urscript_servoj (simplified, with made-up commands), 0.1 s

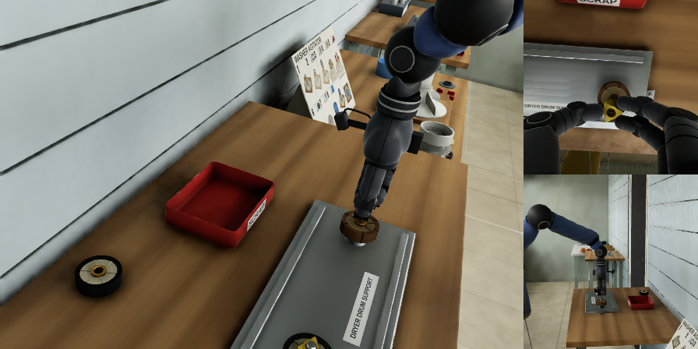R joints 134 16 -120 106 -63 36 -108, 698 6 90, 0 0 -100, 26 -97 0, 17, tips 0 -22 159, 15 18 160, -15 17 159. Torso joints 451. Camera 501 644 536, 46 -70 -54, -79 -61 13
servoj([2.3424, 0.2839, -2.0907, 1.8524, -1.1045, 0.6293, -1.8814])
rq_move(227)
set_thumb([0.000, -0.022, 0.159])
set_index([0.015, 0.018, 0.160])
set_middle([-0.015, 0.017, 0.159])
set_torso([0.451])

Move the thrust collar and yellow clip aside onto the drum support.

servoj([2.3370, 0.2553, -2.0683, 1.8432, -1.1066, 0.6353, -1.8546])
rq_move(252)
set_thumb([0.000, -0.019, 0.157])
set_index([0.015, 0.016, 0.159])
set_middle([-0.015, 0.015, 0.159])
